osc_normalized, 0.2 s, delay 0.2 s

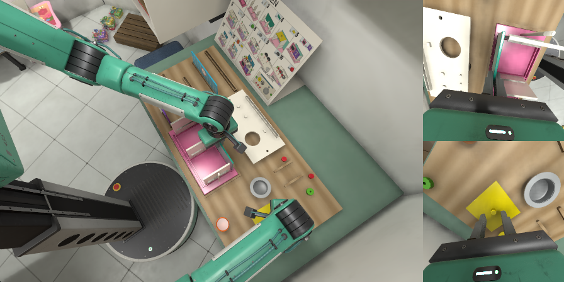R 454 -427 859, 0 0 -100, 60 80 0, 34. L 458 -129 915, 0 0 -100, -100 8 0, 4. Base. Camera 320 -348 1620, 16 32 -93, 81 -58 -6

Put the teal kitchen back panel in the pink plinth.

[0.000, 0.000, 0.000, 0.000, 0.000, 0.000, 0.39, 0.000, 0.000, 0.000, 0.000, 0.000, 0.000, 0.69, 0.000, 0.000, 0.000]
